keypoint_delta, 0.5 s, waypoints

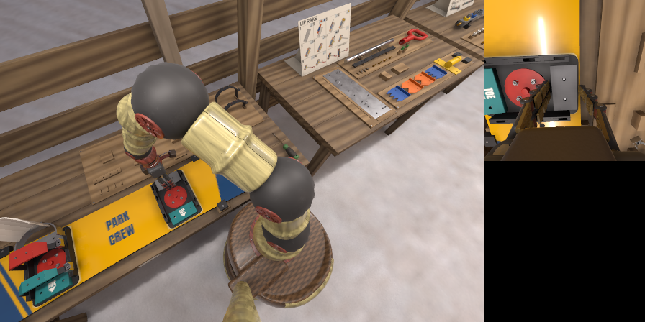R -336 811 346, 0 100 1, -52 -1 85, 66. Base. Camera 865, 0 88 48, 100 0 0

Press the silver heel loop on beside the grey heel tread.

R496476511486499525516500476 B500500500
